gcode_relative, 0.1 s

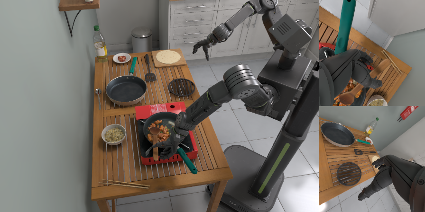R 486 -26 301, 0 0 -100, 98 -18 0, 81, tips 13 -10 103, 18 89 104, 3 90 105, -11 90 102, -24 88 86. L 352 571 172, 71 55 -44, 48 8 87, 56, tips 12 -5 104, 17 -74 105, 4 -74 105, -10 -74 102, -23 -75 92. Camera -32 1091 1108, 42 -57 -71, -81 -58 -1

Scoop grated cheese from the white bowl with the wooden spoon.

T2 G91 G1 X1.4 Y1.3 Z-1.0 A0.0 B0.0 C0.0 S47.6
T2 M100 (thumb) 0.0 -2.0 0.0
T2 M100 (index) 0.0 2.0 0.0
T2 M100 (middle) 0.0 2.0 0.0
T2 M100 (ring) 0.0 2.0 0.0
T2 M100 (little) 0.0 3.0 0.0
